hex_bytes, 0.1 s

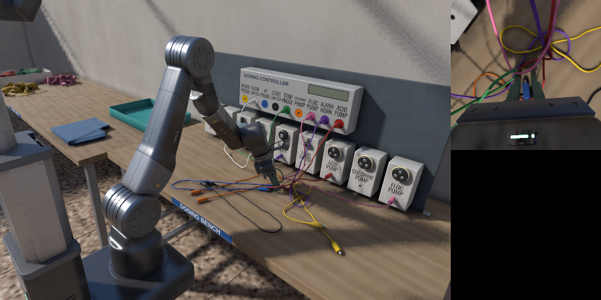R 198 595 956, 42 91 -2, -6 0 -100, 21. Base. Camera 615, 1 43 90, 100 -1 0

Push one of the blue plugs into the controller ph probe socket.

7FE7FC80D800800800D50800800800
